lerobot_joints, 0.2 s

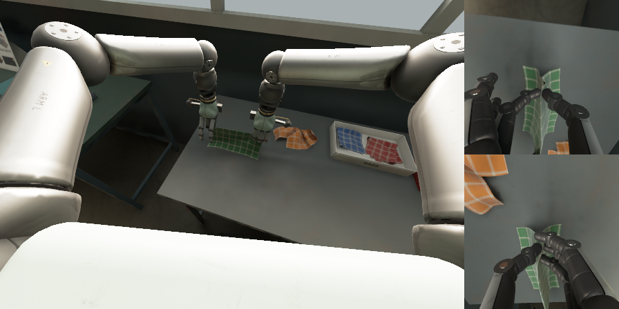R joints 103 16 -113 85 -72 13 -9, 574 -79 919, 1 0 -100, -98 21 -1, 0, tips 0 -8 144, 23 -2 144, 0 10 147, -23 1 145. L joints 103 19 -116 76 -71 16 -45, 622 139 921, 1 0 -100, 98 -21 1, 0, tips 0 9 145, 23 -78 145, 0 -8 146, -23 -78 145. Torso joints 728. Base. Head 5 56. Camera 127 6 1442, 55 5 -83, 9 -100 0
{"right_j1.pos": 102.8, "right_j2.pos": 16.2, "right_j3.pos": -112.5, "right_j4.pos": 85.4, "right_j5.pos": -71.7, "right_j6.pos": 13.0, "right_j7.pos": -8.6, "right_grip.pos": 0, "right_thumb_x.pos": 0.0, "right_thumb_y.pos": -8.3, "right_thumb_z.pos": 144.3, "right_index_x.pos": 23.0, "right_index_y.pos": -2.4, "right_index_z.pos": 144.5, "right_middle_x.pos": 0.0, "right_middle_y.pos": 9.7, "right_middle_z.pos": 147.0, "right_ring_x.pos": -23.0, "right_ring_y.pos": 1.1, "right_ring_z.pos": 145.3, "left_j1.pos": 103.0, "left_j2.pos": 18.7, "left_j3.pos": -116.0, "left_j4.pos": 75.8, "left_j5.pos": -71.2, "left_j6.pos": 16.3, "left_j7.pos": -44.8, "left_grip.pos": 0, "left_thumb_x.pos": 0.0, "left_thumb_y.pos": 9.0, "left_thumb_z.pos": 144.9, "left_index_x.pos": 23.0, "left_index_y.pos": -77.6, "left_index_z.pos": 145.0, "left_middle_x.pos": 0.0, "left_middle_y.pos": -7.8, "left_middle_z.pos": 146.4, "left_ring_x.pos": -23.0, "left_ring_y.pos": -77.5, "left_ring_z.pos": 144.8, "t1.pos": 728.2, "forward.pos": 0.0, "left.pos": 0.0, "turn_left.pos": 0.0, "pan.pos": 4.9, "tilt.pos": 56.1}

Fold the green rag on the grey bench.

{"right_j1.pos": 106.0, "right_j2.pos": 18.0, "right_j3.pos": -114.0, "right_j4.pos": 87.7, "right_j5.pos": -71.4, "right_j6.pos": 15.4, "right_j7.pos": -8.5, "right_grip.pos": 0, "right_thumb_x.pos": 0.0, "right_thumb_y.pos": 0.6, "right_thumb_z.pos": 140.2, "right_index_x.pos": 23.0, "right_index_y.pos": -2.2, "right_index_z.pos": 144.4, "right_middle_x.pos": 0.0, "right_middle_y.pos": 2.8, "right_middle_z.pos": 144.6, "right_ring_x.pos": -23.0, "right_ring_y.pos": -0.8, "right_ring_z.pos": 144.6, "left_j1.pos": 104.4, "left_j2.pos": 17.0, "left_j3.pos": -114.9, "left_j4.pos": 75.4, "left_j5.pos": -72.9, "left_j6.pos": 17.7, "left_j7.pos": -43.8, "left_grip.pos": 0, "left_thumb_x.pos": 0.0, "left_thumb_y.pos": -1.6, "left_thumb_z.pos": 140.1, "left_index_x.pos": 23.0, "left_index_y.pos": -78.1, "left_index_z.pos": 145.3, "left_middle_x.pos": 0.0, "left_middle_y.pos": 7.2, "left_middle_z.pos": 139.8, "left_ring_x.pos": -23.0, "left_ring_y.pos": -77.6, "left_ring_z.pos": 144.7, "t1.pos": 729.2, "forward.pos": 0.0, "left.pos": 0.1, "turn_left.pos": 0.0, "pan.pos": 4.9, "tilt.pos": 56.1}
